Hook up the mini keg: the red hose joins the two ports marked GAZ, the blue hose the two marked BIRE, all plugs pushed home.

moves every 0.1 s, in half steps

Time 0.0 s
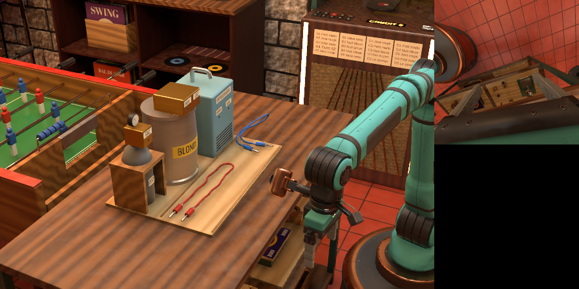C530 R556728521500600500444500417110

R503498501
E509508
E533529
E567559
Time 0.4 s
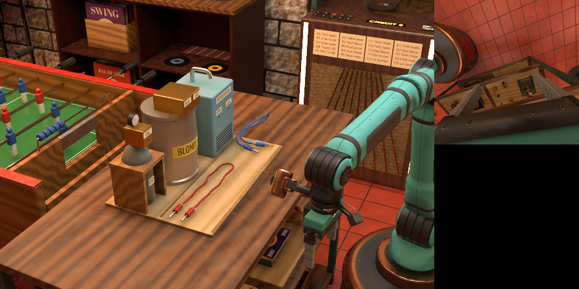C530 R556728521500600500444500417110

E600589
E625611
E635619
E629614
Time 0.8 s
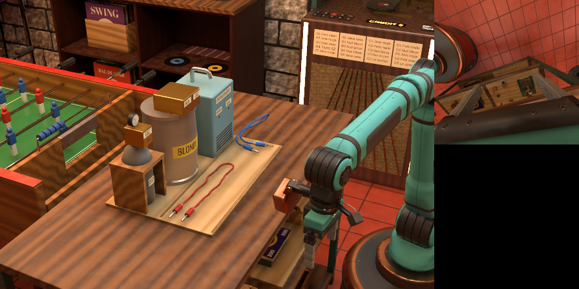C530 R556728521500600500444500417110

E607595
E573565
hold
hold
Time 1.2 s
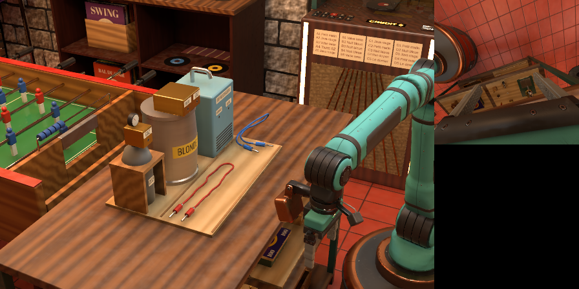C530 R556728521500600500444500417110

hold
hold
hold
hold
R501496502500500500497
